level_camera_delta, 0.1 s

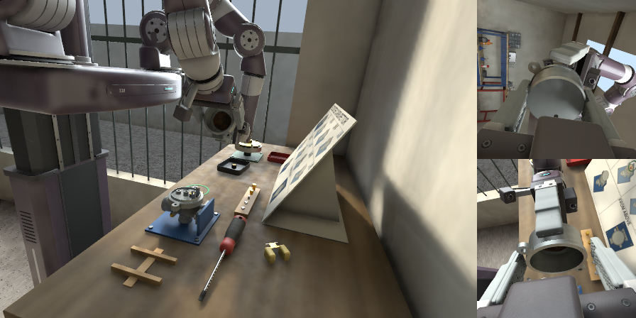R -36 100 579, 19 69 70, 96 1 -27, 90. L -31 105 596, -25 -31 -91, 9 -95 30, 70. Base. Camera 325, 3 32 95, 100 -9 0

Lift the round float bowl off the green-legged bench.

R500499499500500500500 L500500500500500500490 B500500500
